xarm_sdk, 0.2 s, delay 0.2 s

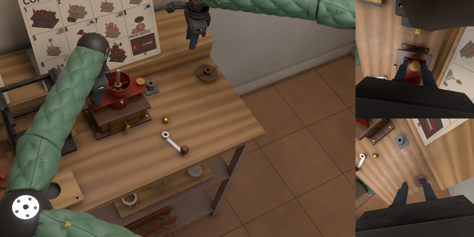R 917 70 982, 0 0 -100, 98 -17 0, 36. L 817 424 936, 0 1 -100, 100 8 0, 34. Camera -17 624 2065, 49 -30 -82, -36 -93 12
right.set_servo_cartesian([917.5, 69.9, 982.0, 179.9, 0.0, 79.9])
right.set_gripper_position(278)
left.set_servo_cartesian([816.8, 423.6, 935.7, -180.0, -0.3, 94.8])
left.set_gripper_position(263)

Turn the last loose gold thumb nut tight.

right.set_servo_cartesian([917.6, 69.8, 981.8, 179.9, 0.0, 79.9])
left.set_servo_cartesian([816.2, 424.0, 935.3, -180.0, -0.1, 43.7])
left.set_gripper_position(132)
